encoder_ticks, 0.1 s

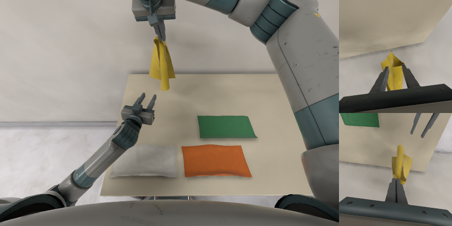R joints 97 7 -80 86 66 -102 78, 712 31 1195, 49 -12 -86, 8 99 -9, 2. L joints 8 25 -40 132 -22 -60 43, 587 102 968, 94 -21 -25, 21 98 -1, 46. Torso joints 775. Base. Head 0 55. Camera 128 1 1489, 57 0 -82, 0 -100 0
3155,2126,1140,3027,2794,889,2931,2,2137,2327,1590,3550,1801,1370,2542,46,775,0,0,2048,2048,2673

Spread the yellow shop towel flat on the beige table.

3159,2116,1142,2998,2818,876,2909,0,2137,2327,1590,3550,1801,1370,2542,46,775,0,0,2048,2048,2673
